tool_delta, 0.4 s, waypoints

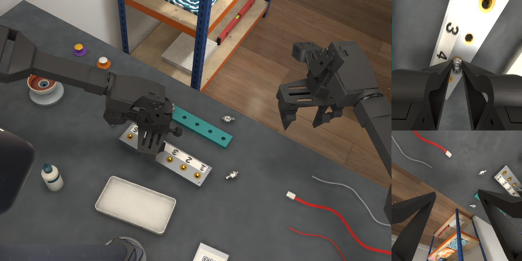R 273 671 468, -5 100 -2, -98 -6 -19, 66. L -35 843 493, -2 100 0, -17 0 -99, 14. Camera 882, 6 84 55, 100 -8 0

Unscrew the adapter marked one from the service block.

R500500500 L500500500500500566515
